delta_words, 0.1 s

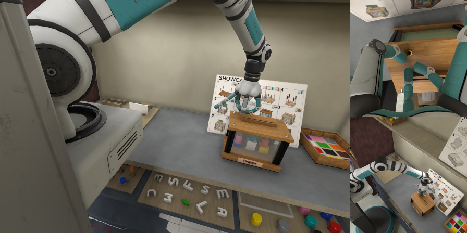R 324 306 667, 0 100 0, 21 0 -98, 20, tips 0 -18 133, 113 -37 129, 10 15 132, -11 15 132, -113 -37 129. Base. Camera 486, 3 46 89, 100 -6 0

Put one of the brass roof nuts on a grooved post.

R right 5 up 11 away 9 ccw 6 open 1t500500500i500500500m500500500r500500500l500500500 B500500500
